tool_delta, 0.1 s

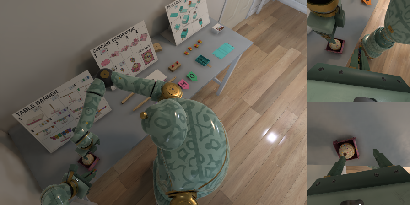R -321 999 305, -6 100 3, 54 0 84, 84. L -275 909 167, 33 79 52, 85 0 -53, 6. Base. Camera 1096, 0 86 51, 100 0 0

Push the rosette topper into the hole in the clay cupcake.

R493543500499508502500 L513459510500500500498
